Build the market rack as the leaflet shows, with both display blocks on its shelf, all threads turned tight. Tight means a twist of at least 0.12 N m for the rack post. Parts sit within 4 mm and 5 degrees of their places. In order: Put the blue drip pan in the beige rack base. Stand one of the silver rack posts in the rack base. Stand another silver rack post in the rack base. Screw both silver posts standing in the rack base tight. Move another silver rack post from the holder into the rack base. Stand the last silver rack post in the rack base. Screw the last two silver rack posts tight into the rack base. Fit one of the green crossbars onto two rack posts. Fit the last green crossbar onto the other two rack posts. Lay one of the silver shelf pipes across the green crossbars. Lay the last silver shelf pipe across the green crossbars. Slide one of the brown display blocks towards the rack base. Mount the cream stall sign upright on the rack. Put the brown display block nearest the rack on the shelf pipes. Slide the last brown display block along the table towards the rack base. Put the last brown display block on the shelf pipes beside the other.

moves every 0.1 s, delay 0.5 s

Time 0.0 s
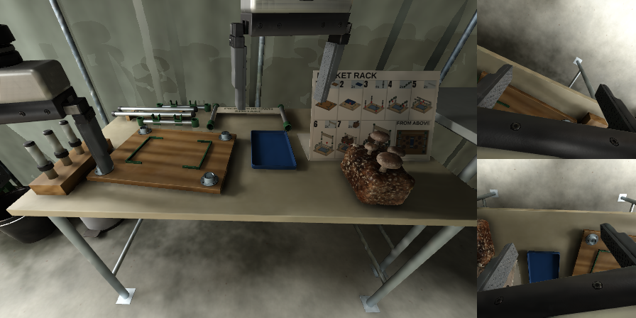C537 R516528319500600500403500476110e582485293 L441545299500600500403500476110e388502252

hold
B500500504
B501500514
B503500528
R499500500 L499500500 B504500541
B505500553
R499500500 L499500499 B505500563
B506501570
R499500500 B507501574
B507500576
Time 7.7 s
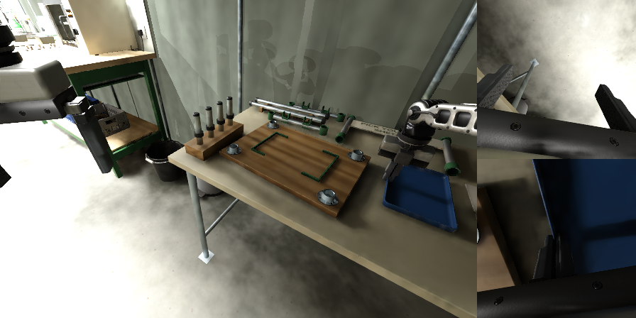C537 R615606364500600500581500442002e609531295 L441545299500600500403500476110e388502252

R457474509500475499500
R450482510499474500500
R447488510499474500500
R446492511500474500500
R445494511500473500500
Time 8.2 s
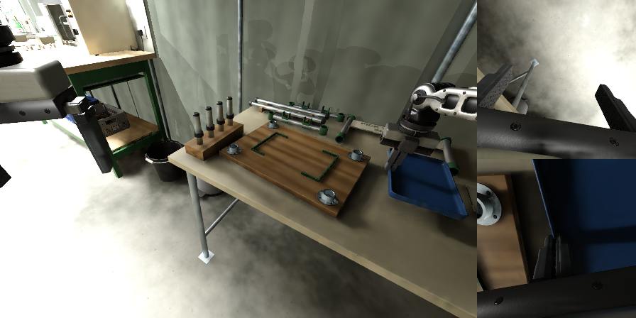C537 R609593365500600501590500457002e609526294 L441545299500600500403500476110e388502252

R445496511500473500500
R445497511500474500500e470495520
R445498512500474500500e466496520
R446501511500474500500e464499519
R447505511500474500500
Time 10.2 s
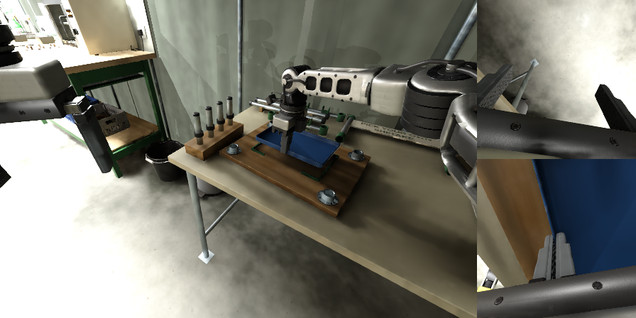C537 R537591380500600500566500575002e570526317 L441544299500600500403500476110e388502252

R500513500
R500510500
R500506500
R500503500
hold
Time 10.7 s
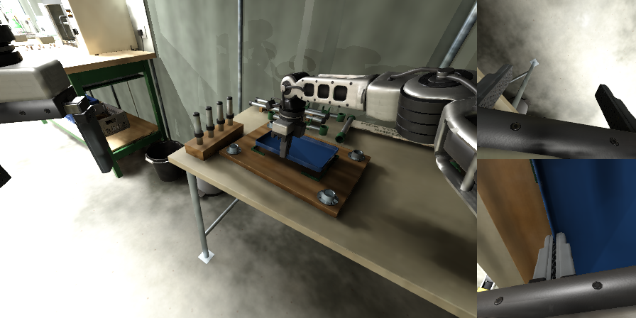C537 R536597380499600499566501575002e569529317 L441544299500600500403500476110e388502252

hold
R500500500499500500522
hold
hold
hold
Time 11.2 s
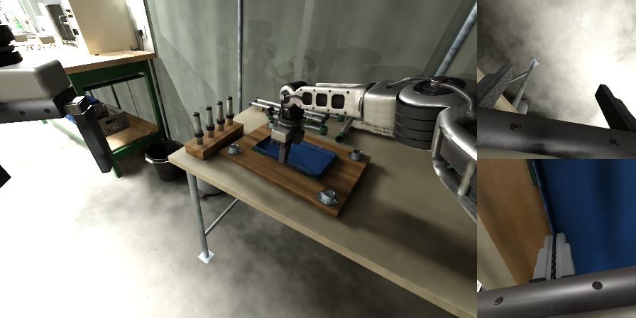C537 R536601380499600500566500575002e570531317 L441544299500600500403500476110e388502252

hold
hold
R502489499500499500500
R504476497500497500520
R509464494500491501500
R515458489500485500500
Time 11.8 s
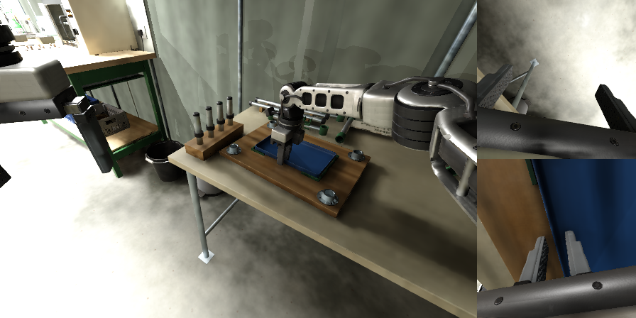C537 R536601380499600499566501575024e569531317 L441544299500600500403500476110e388502252

R521453484500480500500
R525451480500476500500
R527451479500474500500e531477481
R527452479500474500500e528479480
R527455478500474500500
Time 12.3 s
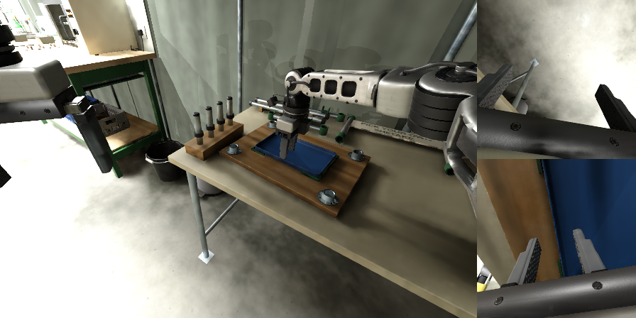C537 R540587377499600499556501583044e576524315 L441545299500600500403500476110e388502252

R528459478500475499500
R525470480500478499500
R520481484499482500500
R511492491499490500500
hold
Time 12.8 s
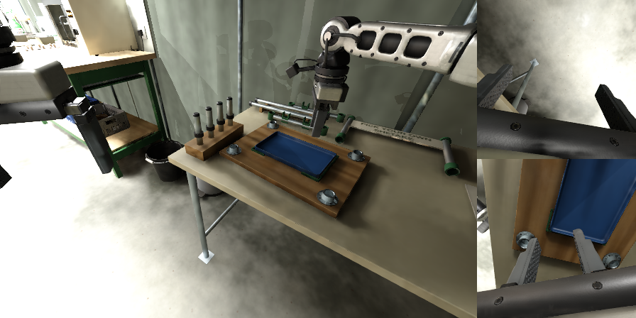C537 R554562366499600500512500599044e592513305 L441545299500600500403500476110e388502252

R500500500
R500500500500500500500
hold
hold
hold
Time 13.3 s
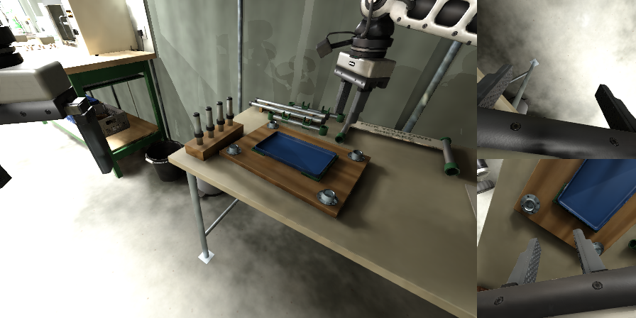C537 R563552359499600500486500599044e599512299 L441545299500600500403500476110e388502252

B506500504
B517500510
B530500517
B541501523
R499501501 B550502529
B557502534
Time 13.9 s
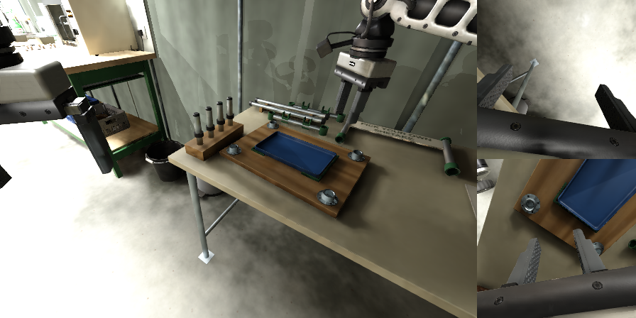C537 R563552359499600500486500599044e599512300 L441545299500600500403500476110e388502253

B562502537
B565502538
R500500501 B566502538
B564502538
B560502536
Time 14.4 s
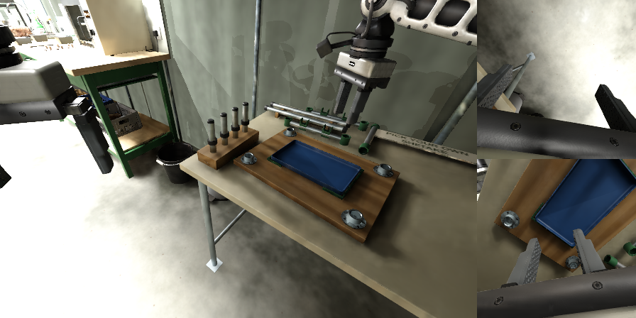C537 R562552360499600500486500599044e597512304 L441545299500600500403500476110e387502254

B553502532
B545501526
B535501520
B523500514
R501499498 B511500507
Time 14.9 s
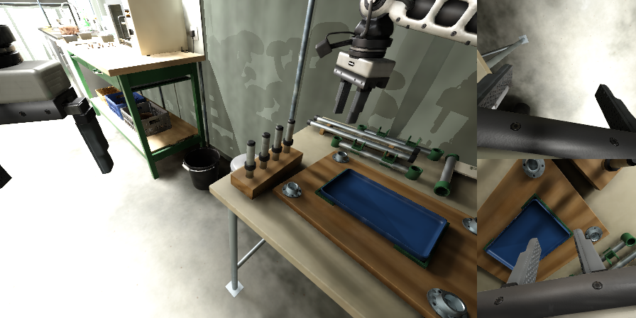C537 R562552360500600500486500599044e597512303 L441545299500600500403500476110e387502254

hold
hold
hold
hold
R501510500
